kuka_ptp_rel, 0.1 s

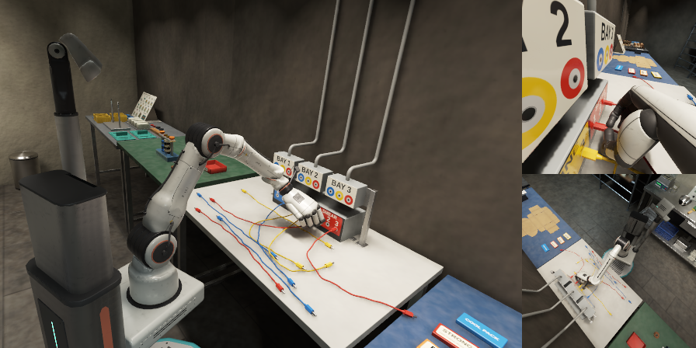R joints 11 26 97 -79 66 130, 680 -298 42, 43 -26 -86, -40 -91 8, 0, tips 23 54 154, 26 76 156, 9 62 99, -14 58 88, -30 56 80. Torso joints 372. Base. Camera -457 -654 686, 81 47 -35, 52 -85 9

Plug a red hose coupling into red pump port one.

PTP_REL {A1 -0.03, A2 -0.37, A3 0.53, A4 -0.07, A5 -0.07, A6 0.22}
SET_thumb({thumb_x -0.5, thumb_y -5.0, thumb_z 1.0})
SET_index({index_x -1.0, index_y 6.0, index_z 1.1})
SET_middle({middle_x 0.0, middle_y 0.0, middle_z 0.9})
SET_little({little_x 0.2, little_y -0.5, little_z 1.4})
SET_base({forward 0.5, left -0.2, turn_left 0.00})
